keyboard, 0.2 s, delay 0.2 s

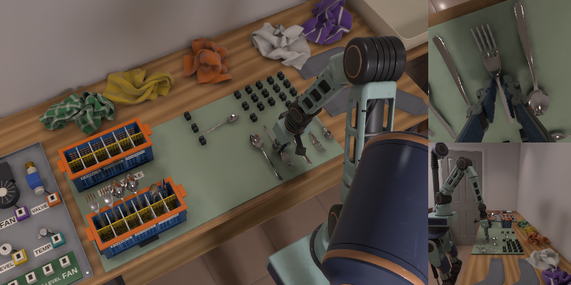R 243 1258 741, -8 98 16, -89 0 -45, 16. Base. Camera 2134, 2 86 51, 100 -2 0

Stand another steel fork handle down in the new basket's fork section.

> x16
